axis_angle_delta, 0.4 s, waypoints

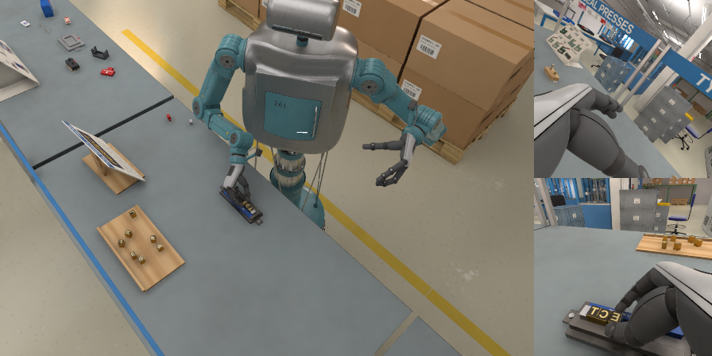R 410 -102 38, 39 54 -75, 82 -58 1, 9, tips 15 29 125, 16 61 126, 7 44 65. L 417 281 384, 39 -89 -25, -90 -42 8, 96, tips 15 12 123, 21 -106 124, 4 -106 125. Base. Camera 1203 133 1251, -60 -12 -79, -23 97 3

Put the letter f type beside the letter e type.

right position: 0.2 -0.3 1.9; rotation: 0.69 -0.25 0.68 0.7; gripper: 1.3; thumb: 0.0 -0.2 0.0; index: 0.0 0.4 0.0; middle: 0.0 -0.1 0.3
base: 0.0 0.0 0.0
